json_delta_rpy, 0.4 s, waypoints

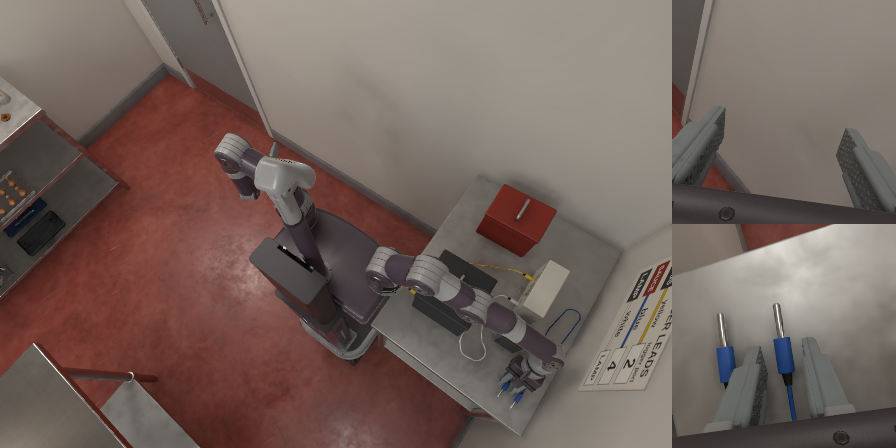R 27 -690 18, -48 7 -87, 12 99 1, 31. L 203 488 179, 83 50 -25, 56 -78 28, 94. Base. Camera -250 -379 1451, 26 31 -91, 60 -79 -10

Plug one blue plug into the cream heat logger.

{"right": {"position": {"x": 0.0, "y": 0.4, "z": 0.1}, "rotation": {"roll": -0.1, "pitch": 0.0, "yaw": 0.0}, "grip": 0.02}, "left": {"position": {"x": 0.1, "y": 0.1, "z": -0.1}, "rotation": {"roll": -0.1, "pitch": 0.0, "yaw": 0.0}}, "base": {"forward": 0.0, "left": -0.1, "turn_left": 0.0}}
